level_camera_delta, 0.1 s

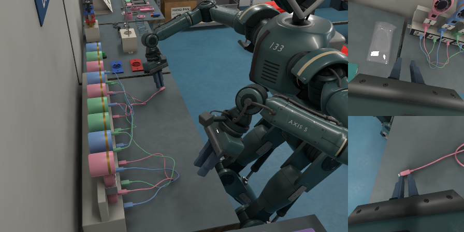R -70 769 1354, 19 97 -18, -68 0 -73, 11. L 62 571 603, -50 86 -11, -21 0 98, 23. Base. Camera 791, 0 57 82, 100 1 0

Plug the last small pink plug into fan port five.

R500494500501499499504 L500500500 B500500500
